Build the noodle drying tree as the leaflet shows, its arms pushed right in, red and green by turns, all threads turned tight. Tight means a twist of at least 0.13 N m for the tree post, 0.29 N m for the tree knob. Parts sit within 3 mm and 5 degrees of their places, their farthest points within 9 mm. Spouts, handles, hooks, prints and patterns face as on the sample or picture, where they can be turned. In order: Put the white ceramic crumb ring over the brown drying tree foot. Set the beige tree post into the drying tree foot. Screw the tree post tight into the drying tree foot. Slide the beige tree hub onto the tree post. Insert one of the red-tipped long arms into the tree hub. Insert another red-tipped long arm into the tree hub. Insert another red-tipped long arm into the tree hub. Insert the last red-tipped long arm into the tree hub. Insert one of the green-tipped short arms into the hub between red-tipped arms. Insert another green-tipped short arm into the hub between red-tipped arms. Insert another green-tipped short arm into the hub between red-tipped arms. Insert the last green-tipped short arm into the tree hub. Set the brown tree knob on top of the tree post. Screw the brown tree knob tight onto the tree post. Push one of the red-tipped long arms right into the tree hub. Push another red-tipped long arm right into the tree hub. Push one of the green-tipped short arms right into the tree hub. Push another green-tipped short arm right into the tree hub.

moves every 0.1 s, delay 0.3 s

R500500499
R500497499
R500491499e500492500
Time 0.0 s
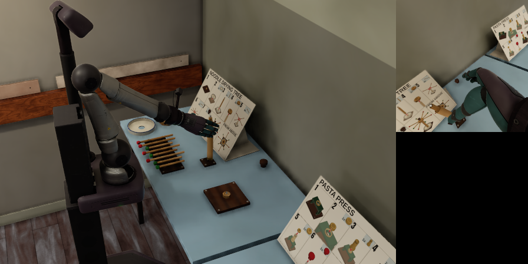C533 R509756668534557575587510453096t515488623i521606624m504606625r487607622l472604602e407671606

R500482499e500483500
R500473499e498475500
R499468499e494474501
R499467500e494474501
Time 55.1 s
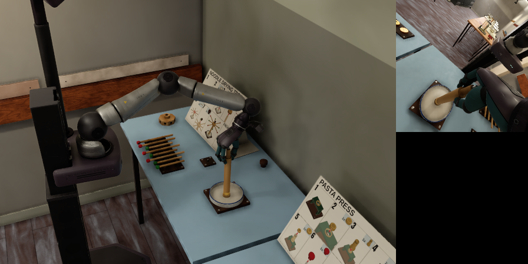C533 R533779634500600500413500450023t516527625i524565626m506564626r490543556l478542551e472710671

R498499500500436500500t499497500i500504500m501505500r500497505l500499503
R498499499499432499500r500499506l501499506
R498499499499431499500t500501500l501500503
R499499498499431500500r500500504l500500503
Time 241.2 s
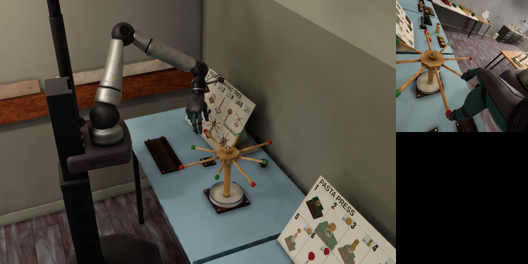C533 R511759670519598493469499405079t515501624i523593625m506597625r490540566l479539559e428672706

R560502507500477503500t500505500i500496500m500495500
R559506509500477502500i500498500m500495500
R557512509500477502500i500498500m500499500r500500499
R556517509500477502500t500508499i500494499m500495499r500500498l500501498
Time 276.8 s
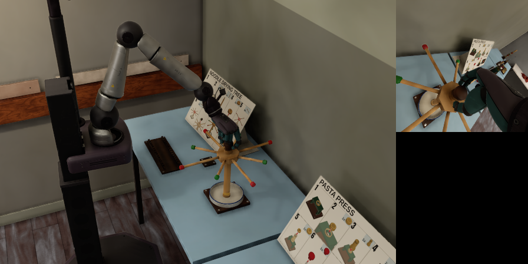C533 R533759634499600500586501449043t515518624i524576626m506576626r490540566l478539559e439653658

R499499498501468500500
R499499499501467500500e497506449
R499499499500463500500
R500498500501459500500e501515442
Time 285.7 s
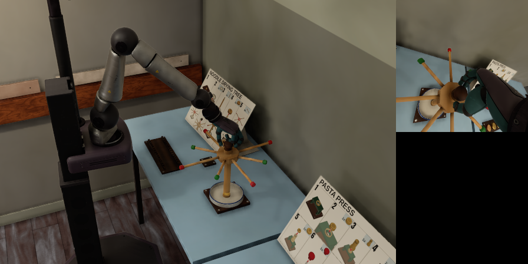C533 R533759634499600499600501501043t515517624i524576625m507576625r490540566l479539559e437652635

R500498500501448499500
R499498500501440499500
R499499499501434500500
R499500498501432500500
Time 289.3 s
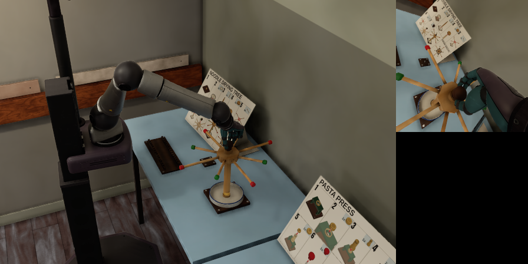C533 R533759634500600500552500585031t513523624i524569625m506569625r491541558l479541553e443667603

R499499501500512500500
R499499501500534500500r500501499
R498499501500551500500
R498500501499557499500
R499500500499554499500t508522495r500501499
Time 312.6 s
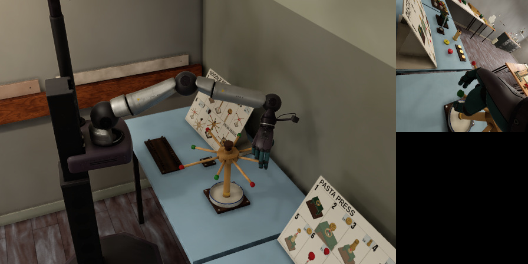C533 R569773620500600500466500406042t515518624i524575625m506575625r490540566l478540559e490708665

hold
Ri500496500
Rt500504500i500496500m500495500
Rt500504500i500496500
Ri500496500m500495500
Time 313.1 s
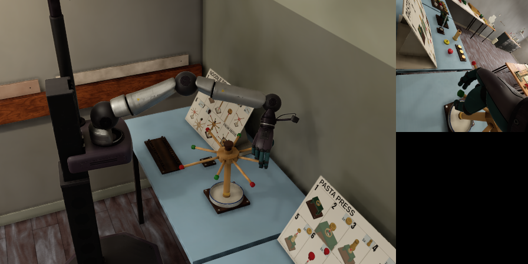C533 R569773620500600500466500406034t515522624i524572625m506571625r490540566l478540559e490708665

Rt500504500i500496500m500495500
Rt500504500i500496500m500495500
Rt500504500i500496500m500495500
Rt500504500i500496500m500495500
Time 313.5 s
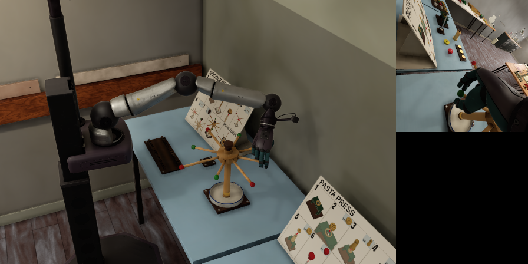C533 R569773620500600500466500406026t515526624i524567625m506566625r490540566l478540559e490708665

Rt500504500i500495500m500495500
Rt500504500i500495500m500499500
Rt500499500i500495500m500501500
Ri500495500
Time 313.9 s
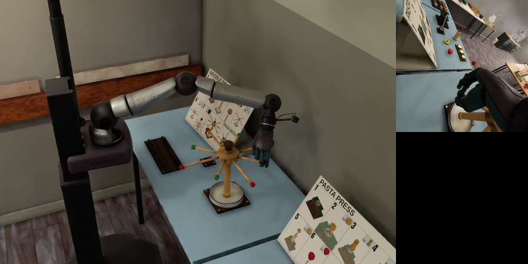C533 R569773620500600500466500406016t515530624i524562625m506561626r490540566l478540559e490708665

Rt500506498i499498499m500496498
Rt501517495i498494497m500491496r500500497l501500498
Rt502519494i498494497m499491496
Rt502519494i498492497m499490496l501501497
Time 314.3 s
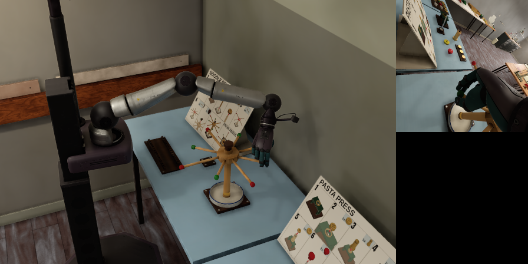C533 R569773620500600500466500406015t515529625i524558626m506561626r490540566l478540559e490708665

Rt502519494i498491497m499489496r500500497
Rl500500498
Rr500500497l500500498
Rt502519493m500489495r500500497l500500498
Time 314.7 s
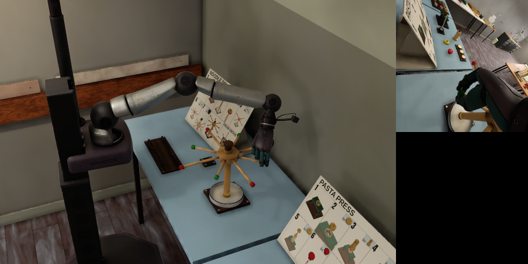C533 R569773620500600500466500406011t515533624i523558625m506560625r490540563l479540556e490708665

hold
Rr500501497l500501498
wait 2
Rr499501498l500501498
hold
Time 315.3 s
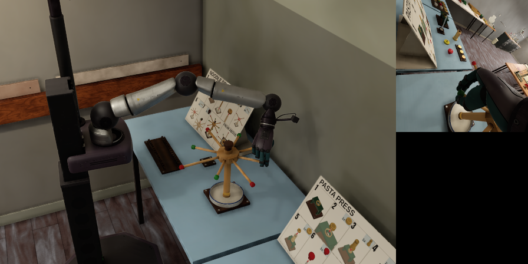C533 R569773620500600500466500406010t515533624i523558625m507560626r490541558l479541553e490708665

R498499500
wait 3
R497499497
R496498495
R496498494
hold
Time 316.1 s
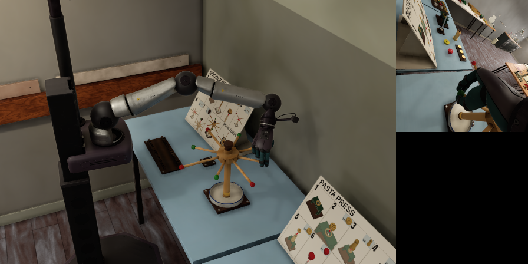C533 R569773620500600500466500406010t515533624i523558625m507560626r490542556l478542551e490707666

Rt500518494i499491497r500501500
R498499500
hold
hold
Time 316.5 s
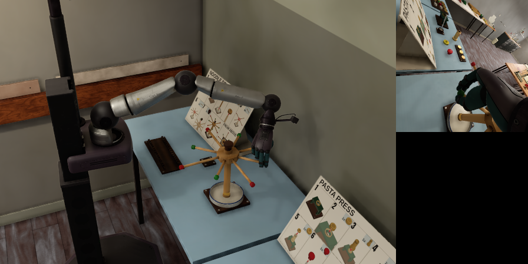C533 R569772619500600500466500406010t516533624i523558625m507560625r490542556l478542551e490707665

Rt500509497i499496498m499494497
Rt500501500i499500500m500499500
Rt500498500i500502500m500502500
Rt500496500i500504500m500504500
Rt499490500i500512500m500511500r500499502l500499501
Rt499485499i500519499m500516499r500499504l501498505
Rt499489500i500515500m500512500l500499503
Rt500495500i500507500m500505500r500499506l501498506
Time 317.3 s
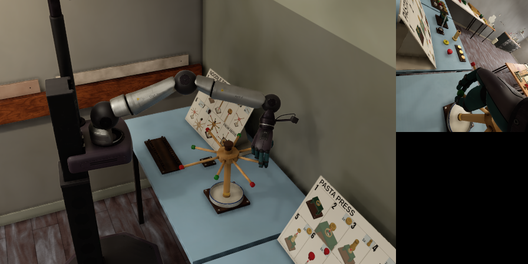C533 R568772619500600500466500406020t516529624i524563625m506565626r490542556l478542551e489706666

hold
Ri500498500r500499505
Rr500500502l500500502
Rr500500502
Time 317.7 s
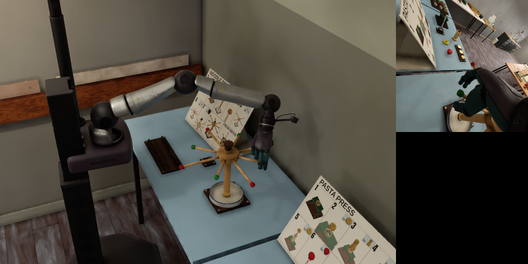C533 R568772619500600500466500406043t515518624i524577625m506576625r490541562l478540556e489706666

R499493499r500500501
R499482499
R496473498501503500500
R489471495503508499500
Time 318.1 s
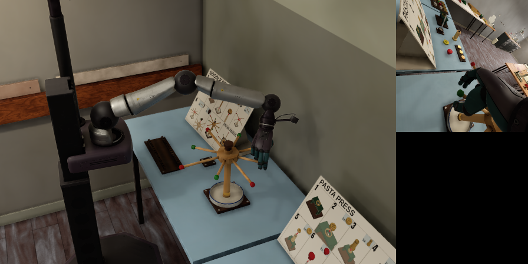C533 R568772619500600500466500406042t515518624i524575625m506575626r490540566l478539559e489706666

R483477491505513498500
R478486488506518498500
R475494487507520498500
R473497487508522498500
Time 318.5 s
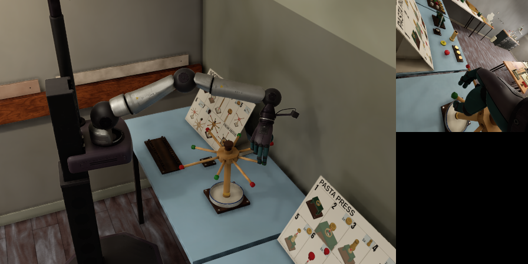C533 R567764618501600502461502408042t515518624i524575625m506575626r490540566l478539559e489703664

R472498487508522497500
R472497487508522497500
R472497488507522497500
R472497488507522498500
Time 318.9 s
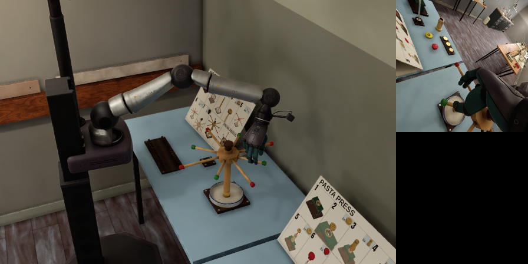C533 R559762614505599509441510420042t515518624i524575625m506575626r490540566l478539559e487698661

R471497488508522498500
R471497489508521498500
R471497489508521498500
R471497489507521497500
